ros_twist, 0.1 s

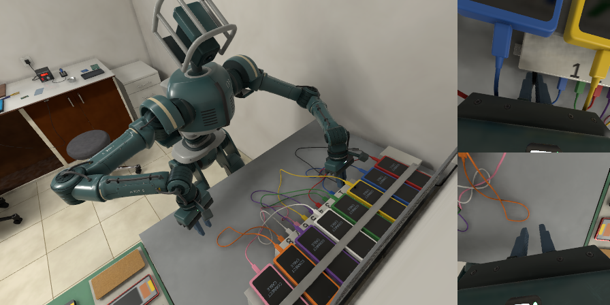R 350 -336 121, 16 3 -99, 15 -99 -1, 23. L 586 162 38, 33 -6 -94, -17 -99 0, 9. Base. Camera 714 -515 766, -56 50 -66, 73 68 -10

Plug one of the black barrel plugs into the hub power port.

right_twist: {linear: {x: 0.000, y: 0.000, z: 0.000}, angular: {x: 0.00, y: 0.00, z: 0.00}}
right_gripper: {position: 0.023}
left_twist: {linear: {x: -0.006, y: 0.001, z: 0.000}, angular: {x: 0.00, y: 0.00, z: 0.00}}
left_gripper: {position: 0.000}
cmd_vel: {linear: {x: 0.000, y: 0.000}, angular: {z: 0.00}}
